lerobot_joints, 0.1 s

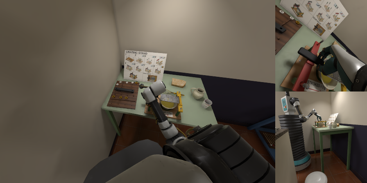R joints 4 14 118 -14 -96 37, 406 -361 985, -5 -6 -100, 75 -66 0, 20, tips 15 30 124, 25 66 124, 6 64 125, -10 43 56, -22 42 51. Torso joints 448. Base. Head -26 49. Camera 61 -38 1548, 59 -29 -75, -43 -90 0
{"j1.pos": 4.2, "j2.pos": 14.0, "j3.pos": 118.0, "j4.pos": -13.7, "j5.pos": -96.4, "j6.pos": 37.4, "grip.pos": 21, "thumb_x.pos": 14.8, "thumb_y.pos": 29.7, "thumb_z.pos": 123.6, "index_x.pos": 24.9, "index_y.pos": 65.6, "index_z.pos": 124.5, "middle_x.pos": 5.8, "middle_y.pos": 64.2, "middle_z.pos": 125.4, "ring_x.pos": -10.0, "ring_y.pos": 42.9, "ring_z.pos": 55.9, "little_x.pos": -21.8, "little_y.pos": 41.8, "little_z.pos": 51.1, "t1.pos": 447.7, "forward.pos": 0.0, "left.pos": 0.0, "turn_left.pos": 0.0, "pan.pos": -25.7, "tilt.pos": 48.6}

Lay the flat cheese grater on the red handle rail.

{"j1.pos": 4.2, "j2.pos": 14.0, "j3.pos": 117.9, "j4.pos": -13.6, "j5.pos": -96.4, "j6.pos": 37.5, "grip.pos": 8, "thumb_x.pos": 14.8, "thumb_y.pos": 28.7, "thumb_z.pos": 123.6, "index_x.pos": 24.9, "index_y.pos": 66.6, "index_z.pos": 124.5, "middle_x.pos": 5.8, "middle_y.pos": 65.2, "middle_z.pos": 125.4, "ring_x.pos": -10.1, "ring_y.pos": 43.2, "ring_z.pos": 55.6, "little_x.pos": -21.4, "little_y.pos": 41.9, "little_z.pos": 51.2, "t1.pos": 447.7, "forward.pos": 0.0, "left.pos": 0.1, "turn_left.pos": 0.0, "pan.pos": -25.7, "tilt.pos": 48.6}
